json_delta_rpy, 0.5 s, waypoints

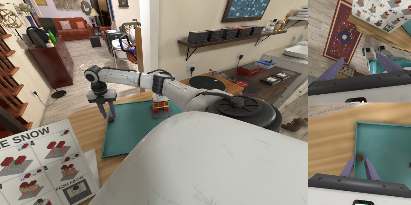R 560 -337 55, 0 0 -100, -81 -59 0, 40. L 269 258 382, 0 0 -100, 0 -100 0, 128. Base. Head -60 40. Camera 112 -74 533, 38 -66 -65, -87 -50 0

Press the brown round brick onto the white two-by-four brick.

{"right": {"position": {"x": -0.6, "y": -1.2, "z": -23.7}, "rotation": {"roll": 0.0, "pitch": 0.0, "yaw": -0.1}}, "left": {"position": {"x": -0.2, "y": 0.2, "z": -0.3}}, "base": {"forward": -0.2, "left": 0.0, "turn_left": 0.0}, "head": {"pan": 0.1, "tilt": 0.0}}
